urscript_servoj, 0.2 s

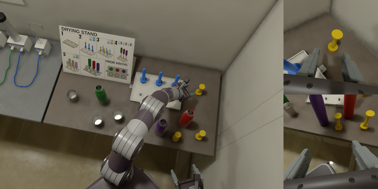R joints -16 10 38 139 136 53 -7, 297 10 988, 32 67 -67, 90 -43 0, 94. L joints 19 33 54 61 125 25 33, 626 304 921, 76 -10 -65, -14 -99 -1, 50. Torso joints 751. Base. Camera 65 68 2193, 25 28 -93, 78 -62 2
servoj([-0.2840, 0.1802, 0.6626, 2.4227, 2.3691, 0.9272, -0.1154]) # right
rq_move(0) # right
servoj([0.3342, 0.5846, 0.9446, 1.0633, 2.1891, 0.4369, 0.5749]) # left
rq_move(119) # left
set_torso([0.751])
set_base([0.000, 0.000, 0.0000])

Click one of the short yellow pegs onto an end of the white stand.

servoj([-0.2839, 0.1799, 0.6632, 2.4234, 2.3684, 0.9283, -0.1159]) # right
servoj([0.3323, 0.7234, 0.8635, 0.9905, 2.0899, 0.4989, 0.6167]) # left
set_base([0.000, 0.000, -0.0003])
